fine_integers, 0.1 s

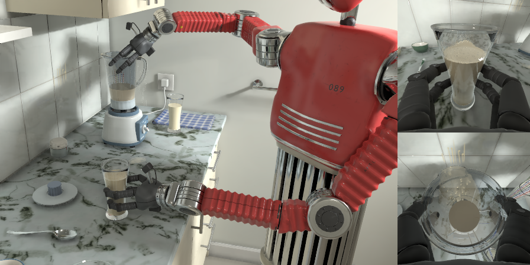R 306 -756 324, 51 -50 -70, -69 -72 2, 119, tips 18 -68 146, 18 67 145, -18 61 148, -18 -60 148. L 541 -266 82, 50 -84 -21, -86 -51 0, 48, tips 18 32 146, 18 -32 146, -18 -30 146, -18 29 146. Camera 889 613 651, -53 -76 -38, -83 56 5
30629,-75555,32366,24634,-9791,10204,11939,1824,-6818,14582,1842,6721,14546,-1842,6111,14758,-1842,-6044,14755,54086,-26638,8219,17848,-10119,14402,4818,1825,3211,14586,1842,-3206,14579,-1842,-2951,14604,-1842,2913,14573

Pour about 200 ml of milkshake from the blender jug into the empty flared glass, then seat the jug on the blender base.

30446,-75429,32443,24580,-9815,10205,10391,1850,-3731,15077,1642,2321,14946,-1942,-520,13569,-1942,546,13557,54053,-26536,8349,17833,-10110,14416,3336,1842,-219,13248,1842,1794,12179,-1842,1852,12007,-1842,-1876,12170
